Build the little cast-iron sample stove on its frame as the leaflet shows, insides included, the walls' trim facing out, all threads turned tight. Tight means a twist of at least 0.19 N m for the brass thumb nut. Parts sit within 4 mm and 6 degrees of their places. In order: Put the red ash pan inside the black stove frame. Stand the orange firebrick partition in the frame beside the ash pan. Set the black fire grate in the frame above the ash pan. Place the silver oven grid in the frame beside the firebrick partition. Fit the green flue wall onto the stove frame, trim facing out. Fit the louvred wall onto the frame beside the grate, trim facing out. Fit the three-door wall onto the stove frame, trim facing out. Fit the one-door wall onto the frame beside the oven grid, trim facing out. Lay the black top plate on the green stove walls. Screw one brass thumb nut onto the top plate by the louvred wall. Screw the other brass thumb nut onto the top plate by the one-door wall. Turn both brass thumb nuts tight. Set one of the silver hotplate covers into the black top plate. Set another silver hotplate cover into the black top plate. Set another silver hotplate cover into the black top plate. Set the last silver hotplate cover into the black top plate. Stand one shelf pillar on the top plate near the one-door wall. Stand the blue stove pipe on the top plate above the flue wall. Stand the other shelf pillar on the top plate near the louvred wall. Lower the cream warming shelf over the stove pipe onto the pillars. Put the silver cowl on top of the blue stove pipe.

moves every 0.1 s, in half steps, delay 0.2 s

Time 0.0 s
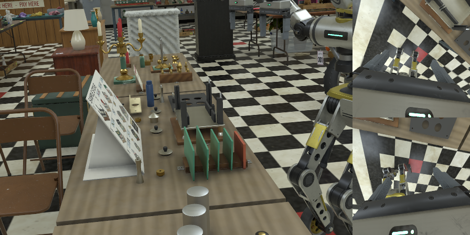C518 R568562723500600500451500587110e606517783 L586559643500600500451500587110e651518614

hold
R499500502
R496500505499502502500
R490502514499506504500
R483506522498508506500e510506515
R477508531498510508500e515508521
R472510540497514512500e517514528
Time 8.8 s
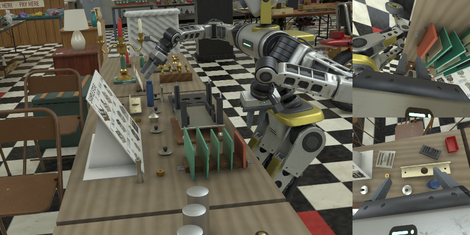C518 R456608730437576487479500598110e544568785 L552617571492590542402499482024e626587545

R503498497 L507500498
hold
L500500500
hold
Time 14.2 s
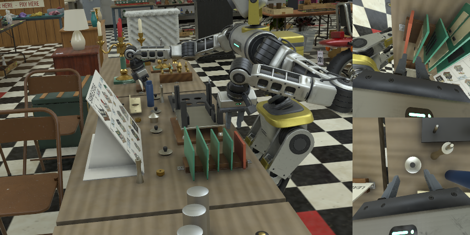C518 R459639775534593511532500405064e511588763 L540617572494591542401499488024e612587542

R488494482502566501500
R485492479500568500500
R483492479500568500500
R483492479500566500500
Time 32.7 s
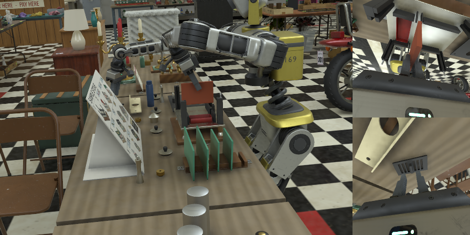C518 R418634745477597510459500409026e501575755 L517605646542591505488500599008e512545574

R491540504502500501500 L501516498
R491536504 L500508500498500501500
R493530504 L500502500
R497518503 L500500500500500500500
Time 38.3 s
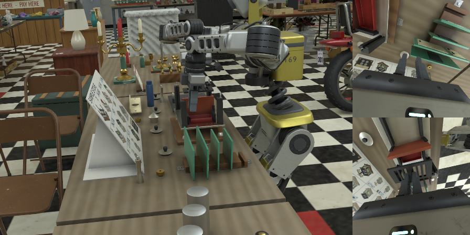C518 R516602636503597475599500510007e489561716 L508609594489599501524504403024e556546535

R498546501500500500500 L501510473503434497500e511522491
R498526499 L501510473503434497500e510520492
R500508500 L501510475503434497500
L501508475505432497500
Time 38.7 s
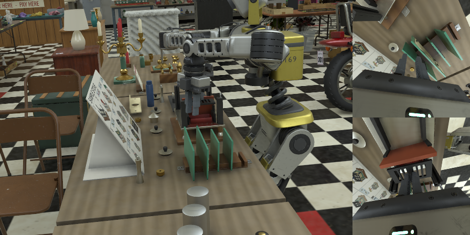C518 R517613635503597474599500511007e489567716 L508610589492600499563505422024e559549534

L501508475504432499500
L501508475504434499500
L501508475504438499500
L500508479504446501500
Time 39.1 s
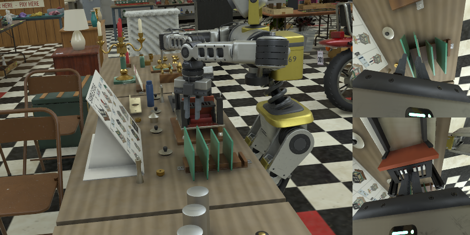C518 R517615635503597474599500511007e489568716 L508613582495600499595505468024e562553532

L498506485502460501500
R500500500 L500502492500478500500
L501500498500492500500
L500500500
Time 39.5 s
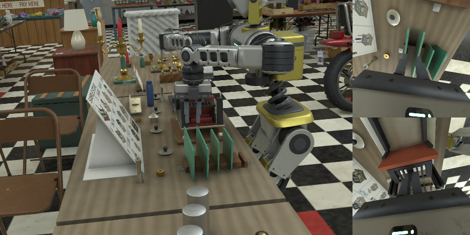C518 R517615635503597474599500511007e489568716 L508614578495600499600505508024e565556531

R500498500
hold
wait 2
R501514502
R501528502
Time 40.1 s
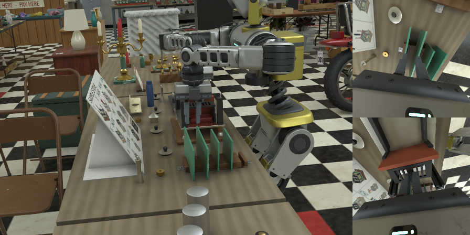C518 R516615635503597474599500511007e489568716 L508614577495600499599505511024e566556531

R502534501
R500528500
R500518500
R500506500500500500510
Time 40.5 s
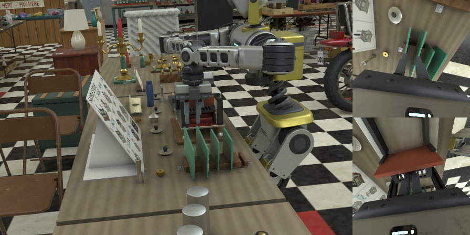C518 R517620636503597474599500511007e489571717 L508614577495600499599505511024e566556531

R500502500
hold
hold
hold
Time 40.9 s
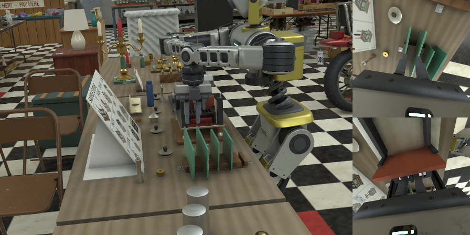C518 R517623635503597474599500511017e489572717 L508614577495600499599505511024e566556531

R500474500
R497450503500498500500
R484438514504490501500
R465440530510480501509
R434460550518466503500
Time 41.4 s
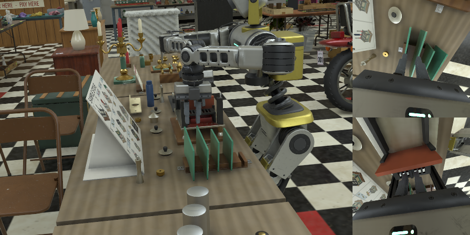C518 R516617636503597474599500512017e489569717 L508614577495600499599505511024e566556531

R409488566521454506500
R396512569517448507500
R391526565511446505500
R390532561507448506500
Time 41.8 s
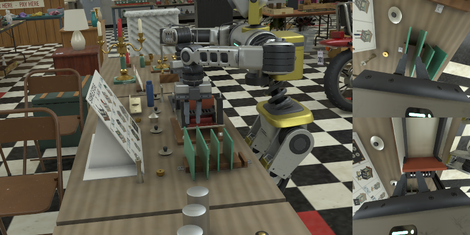C518 R503609646505599486594500535026e489564724 L508614577495600499599505511024e566556531

R392534559507448506500
R391536557507448506500
R389536555506450508500
R389536550504452509500
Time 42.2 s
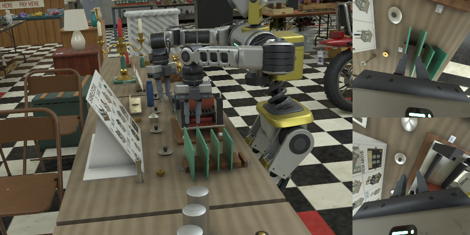C518 R480615659505600495574500567026e491567733 L508614577495600499599505511024e566556531

R386538545504452509500
R383540540506454510500
R384542536505456512500
R390540530503460511500
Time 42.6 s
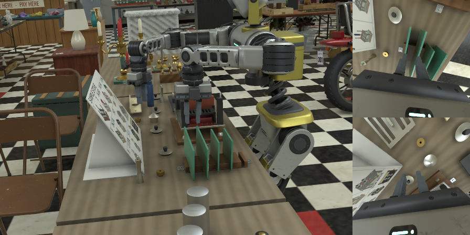C518 R459622670502600498549500587026e491570734 L508614577495600499599505511024e566556531

R398538524501466511500
R422530514502474509500
R446520508500482508500
R471510500500490506500
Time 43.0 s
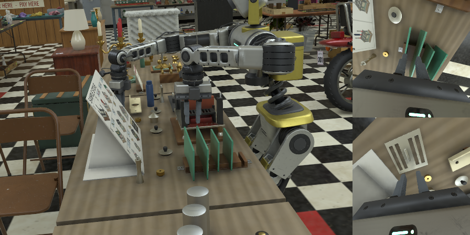C518 R433632679495600501518500598026e490573725 L508614577495600499599505511024e566556531

R488504499
hold
hold
hold
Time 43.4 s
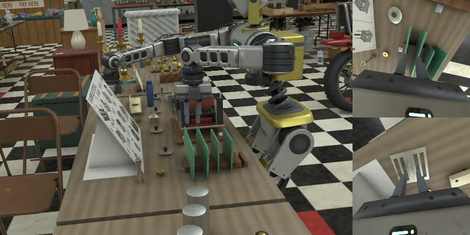C518 R425635680492600501510500600026e489574720 L508614577495600499599505511024e566556531

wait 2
R499516498
R499532498
R499542498
R498544499498498499500
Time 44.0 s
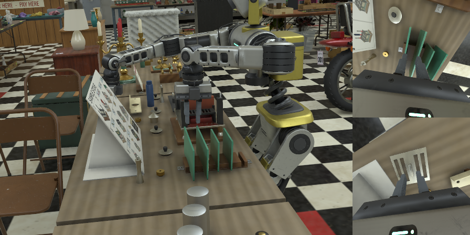C518 R425637680491600501510500600026e489574719 L508614577495600499599505511024e566556531

R496540501
R498532501500500500500
R498516499
hold
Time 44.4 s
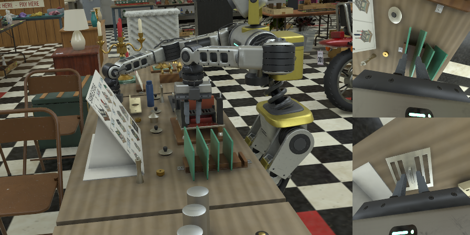C518 R424646679492600500509501600026e490579717 L508614577495600499599505511024e566556531

R500500500
R500500500500500500474
hold
hold
hold
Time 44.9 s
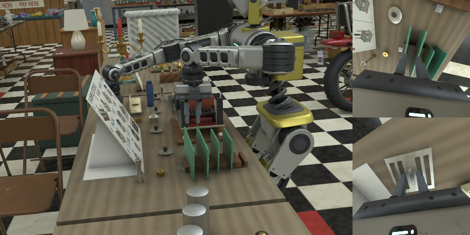C518 R424647679491600500509500600026e490580716 L508614577495600499599505511024e566556531

hold
hold
R500476500
R504452499
R526430497
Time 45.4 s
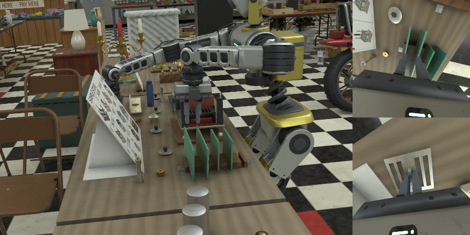C518 R424647679491600501509500600007e490580716 L508614577495600499599505511024e566556531

R552420492500498500500
R573416491499494502500
R588418489
R595422487500494500500
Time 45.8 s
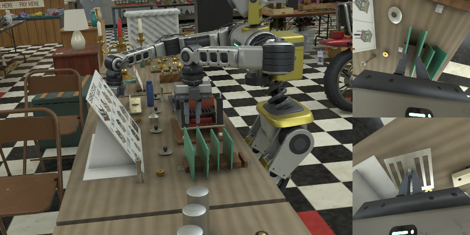C518 R430635679491600501509500600007e490574724 L508614577495600499599505511024e566556531

R598422483500494500500
R601426480501494498500
R602432476501492498500
R606442469501492498500
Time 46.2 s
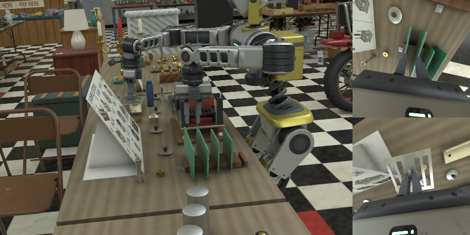C518 R447620676490599500505500600007e492566737 L508614577495600499599505511024e566556531

R610452464499492496500
R614462463499490496500e498474485
R617468468501490498500e497474481
R620476477501492498500e497478481
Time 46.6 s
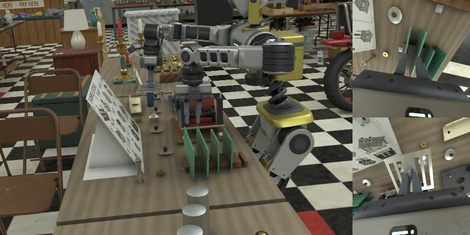C518 R469606671490600500499500600007e493560739 L508614577495600499599505511024e566556531

R620482485501492498500e497478481
R614490492500492500500
R603500495500494500500
R571522497498496499500
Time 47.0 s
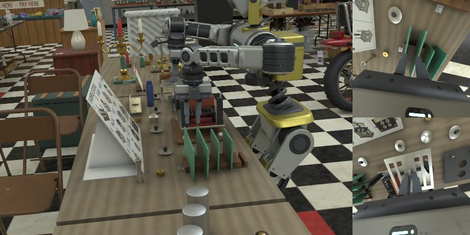C518 R494601665492600500493500600007e493555736 L508614577495600499599505511024e566556531

R540542499
R517554498
R504556499
R501552498
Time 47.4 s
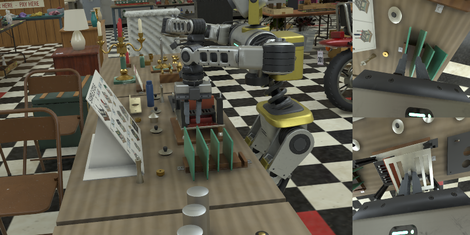C518 R512605664491600499489500599007e492556732 L508614577495600499599505511024e566556531

R500542500
R500524500
R500508500
hold
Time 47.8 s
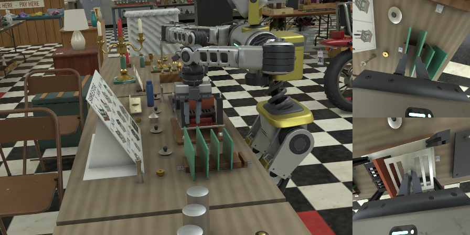C518 R513616664491600499489500599007e491562731 L508614577495600499599505511024e566556531

hold
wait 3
R502514501502500501500 L495512482
R502530501 L489526466
R502534499 L484538454
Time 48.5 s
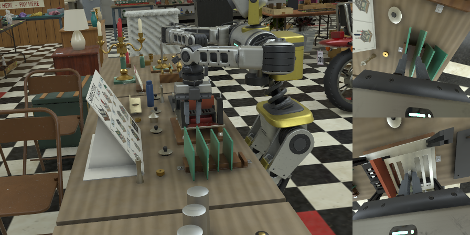C518 R513617664491600499489500599007e491563731 L508615577495600499599505511024e566556531

R500528500500498500500 L484544454501500498500
R500516500 L490550468
R500508500500500500510 L495552486e499518498
L499548498
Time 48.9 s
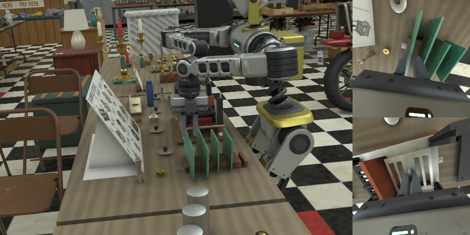C518 R513624664491600499488500599007e491567731 L505623568496600500599504511024e568559530

L500540500
L500522500
L500508500
hold
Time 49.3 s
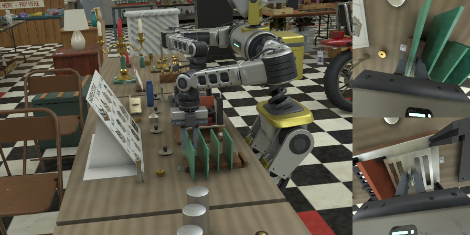C518 R513625664491600499488500599017e491568731 L504633567496600500599504511024e567562530

L500500500500500500476
hold
hold
hold
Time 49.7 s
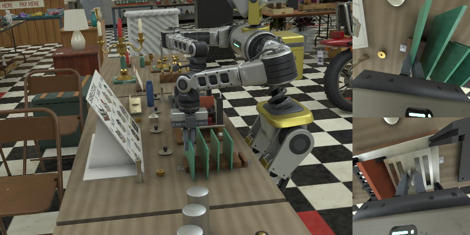C518 R513625664491600499488500599017e491568731 L504633567496600500599504511008e566562530

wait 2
R500478500 L500474500
R499454502 L499448502500502500500
R496438513 L492422512499512502500
R490434530501500498500 L484410529499526502500
R473446559 L472420548500544500500
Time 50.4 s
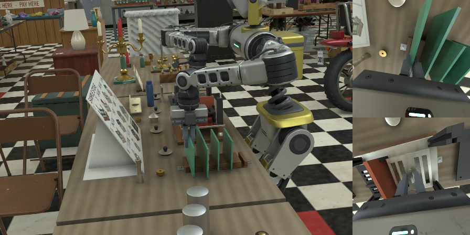C518 R513622664491600499488500599017e491565731 L504631567497600500599503511008e567562530

R461462587501500496500e542486609 L465440565500560500500e435456519
R457470602499500496500e560494622 L463450575500566500500e429452526
R457470604502500494500 L463450575500568500500e429456530
R457466604502500494500 L468452570500568500500e435462534
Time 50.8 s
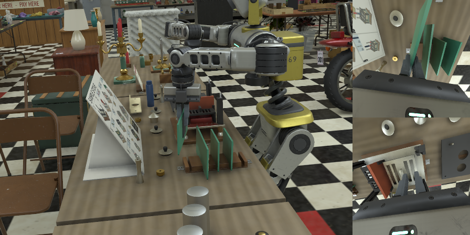C518 R509609673492600499488500599017e496559746 L500615574497600501599503486008e559555533

R457466602502500494500 L473456567500568500500e440466535
R461468597502500494500 L478456566499566502500e446468537
R465472588 L482458566499566502500e450472538
R473480567501500498500 L489460563500568500500e454478537
